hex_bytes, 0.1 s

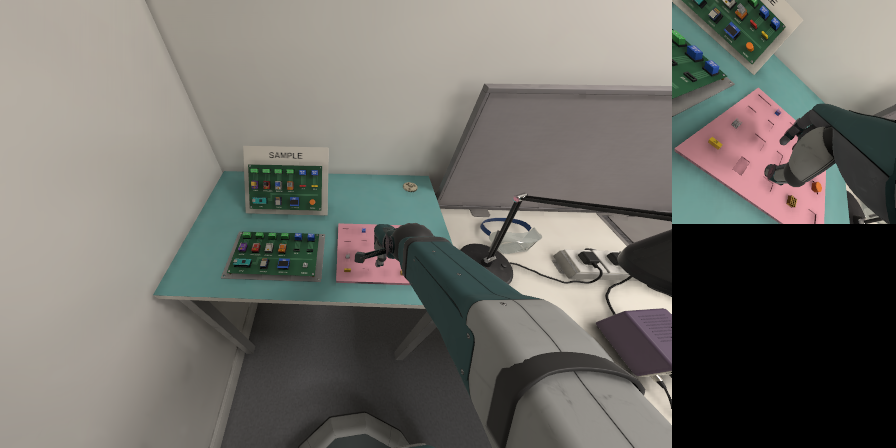R 114 538 352, -4 100 0, 4 0 100, 23, tips 15 21 124, 15 73 125, 6 44 74. Base. Head 83 49. Camera 605, 0 76 65, 100 0 0

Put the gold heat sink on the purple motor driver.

7767DB7FC7F17D67FFC7C8018188008027E37FD800800800800800800800800
